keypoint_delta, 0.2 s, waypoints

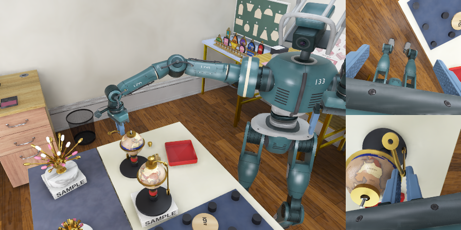R -247 750 995, 4 100 4, -66 0 75, 10. L 460 467 606, 0 100 0, -96 0 28, 110. Base. Camera 1723, 0 55 83, 100 1 0

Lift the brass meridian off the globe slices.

R495500501498501501510500499 L500500500 B500500500
